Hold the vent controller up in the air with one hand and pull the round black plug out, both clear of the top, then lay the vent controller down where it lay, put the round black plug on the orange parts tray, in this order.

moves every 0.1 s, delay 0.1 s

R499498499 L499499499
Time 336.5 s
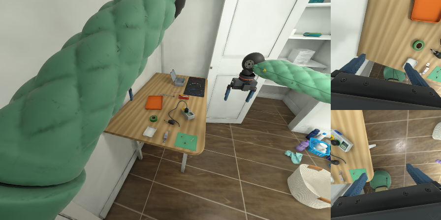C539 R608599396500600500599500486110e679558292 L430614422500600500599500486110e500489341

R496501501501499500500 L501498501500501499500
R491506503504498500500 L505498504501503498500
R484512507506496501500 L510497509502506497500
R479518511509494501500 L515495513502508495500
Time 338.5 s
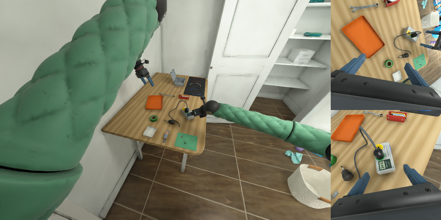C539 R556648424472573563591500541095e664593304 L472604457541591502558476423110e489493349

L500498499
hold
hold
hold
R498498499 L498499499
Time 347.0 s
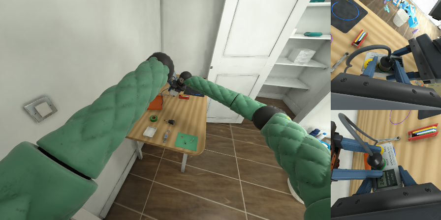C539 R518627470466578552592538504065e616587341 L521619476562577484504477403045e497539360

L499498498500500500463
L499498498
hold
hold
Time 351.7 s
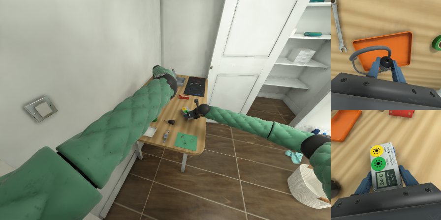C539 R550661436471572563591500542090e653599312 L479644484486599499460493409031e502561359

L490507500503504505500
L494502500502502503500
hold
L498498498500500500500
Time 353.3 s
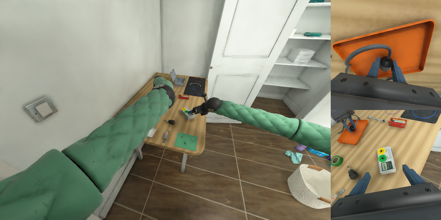C539 R557638421471572563591500541090e667588302 L476661485478598503456493411031e499571360

R500488495
hold
hold
hold
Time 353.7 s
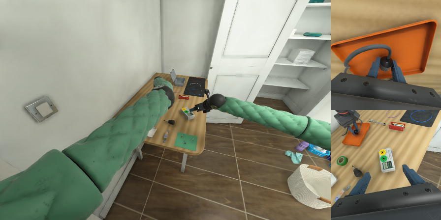C539 R558632419471572563591500542090e669585301 L476662485478598503456493411031e498572361

R499498499
L499499498500500499515
hold
hold
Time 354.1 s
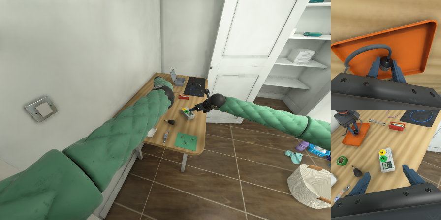C539 R558632419471572563591500542090e669585301 L476663485479598503456493410046e498572360

L499498498
L500495498
L499491498
L499484498
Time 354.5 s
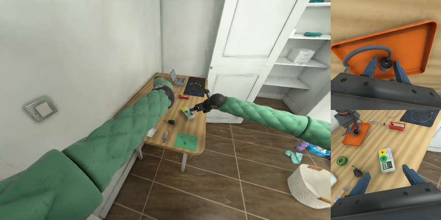C539 R558632419471572563591500542090e669585300 L476662485479598503456493411046e498572360

L499476498
L499468498
L498461498
L499458498
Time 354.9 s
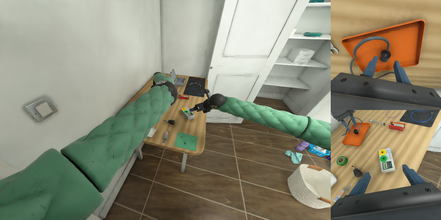C539 R558632419471572563591500542090e669585300 L476651485479598503456493411046e501566359

L499458499
Re496503504 L498462499e486488507
L498472499e484488509
L499483499500500500500e482496508
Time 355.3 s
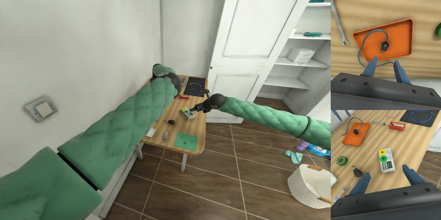C539 R558632419471572563591500542090e668585301 L476635485479598503456493411046e504556358

L499492498e482504508
L499497498e483509508
Le484514508
hold
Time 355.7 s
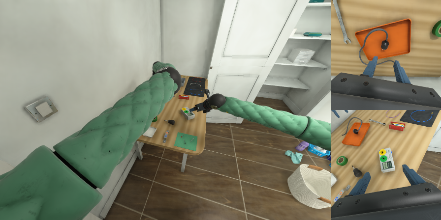C539 R558632419471572563591500542090e669585301 L476632485479598503456493411046e504551358

hold
hold
hold
hold
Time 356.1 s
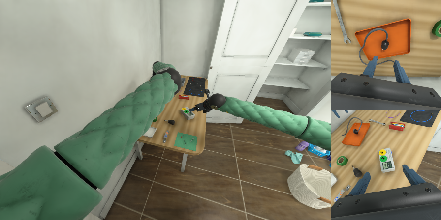C539 R558632419471572563591500542090e669585300 L476633485479598503456493411046e504552358

hold
hold
hold
hold
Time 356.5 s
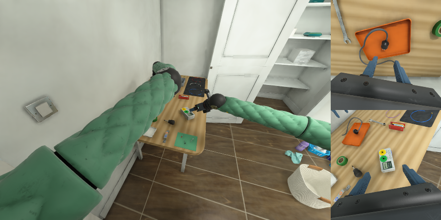C539 R558632419471572563591500542090e669585300 L476633485479598503456493411046e504552358

done
